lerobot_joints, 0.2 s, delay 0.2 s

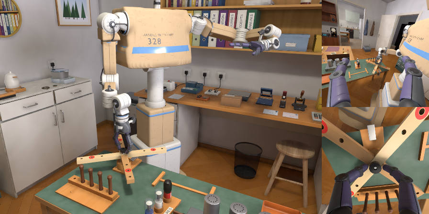R joints -6 -1 22 95 -45 -88 4, 269 -331 109, 0 0 -100, 94 33 0, 35, tips 0 -26 146, 0 26 147. L joints 53 64 -38 76 -84 65 122, 374 294 557, 2 -100 -7, -97 -3 22, 126, tips 0 75 146, 0 -74 147. Torso joints 717. Base. Camera 1204 -711 666, -80 50 -33, 53 85 1
{"right_j1.pos": -5.6, "right_j2.pos": -1.0, "right_j3.pos": 21.8, "right_j4.pos": 94.9, "right_j5.pos": -45.1, "right_j6.pos": -88.3, "right_j7.pos": 3.7, "right_grip.pos": 28, "right_thumb_x.pos": 0.0, "right_thumb_y.pos": -26.1, "right_thumb_z.pos": 146.0, "right_index_x.pos": 0.0, "right_index_y.pos": 25.8, "right_index_z.pos": 146.9, "left_j1.pos": 53.0, "left_j2.pos": 63.8, "left_j3.pos": -37.6, "left_j4.pos": 75.9, "left_j5.pos": -83.6, "left_j6.pos": 65.2, "left_j7.pos": 122.0, "left_grip.pos": 100, "left_thumb_x.pos": 0.0, "left_thumb_y.pos": 74.6, "left_thumb_z.pos": 146.0, "left_index_x.pos": 0.0, "left_index_y.pos": -74.1, "left_index_z.pos": 146.5, "t1.pos": 716.6, "forward.pos": 0.0, "left.pos": 0.0, "turn_left.pos": 0.0}

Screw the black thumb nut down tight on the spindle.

{"right_j1.pos": -1.8, "right_j2.pos": 1.9, "right_j3.pos": 23.7, "right_j4.pos": 90.2, "right_j5.pos": -68.1, "right_j6.pos": -87.4, "right_j7.pos": -26.6, "right_grip.pos": 28, "right_thumb_x.pos": 0.0, "right_thumb_y.pos": -25.9, "right_thumb_z.pos": 146.0, "right_index_x.pos": 0.0, "right_index_y.pos": 26.2, "right_index_z.pos": 146.8, "left_j1.pos": 53.0, "left_j2.pos": 63.8, "left_j3.pos": -37.5, "left_j4.pos": 75.9, "left_j5.pos": -83.6, "left_j6.pos": 65.3, "left_j7.pos": 122.1, "left_grip.pos": 100, "left_thumb_x.pos": 0.0, "left_thumb_y.pos": 74.6, "left_thumb_z.pos": 146.0, "left_index_x.pos": 0.0, "left_index_y.pos": -74.1, "left_index_z.pos": 146.5, "t1.pos": 716.0, "forward.pos": 0.0, "left.pos": 0.0, "turn_left.pos": 0.0}
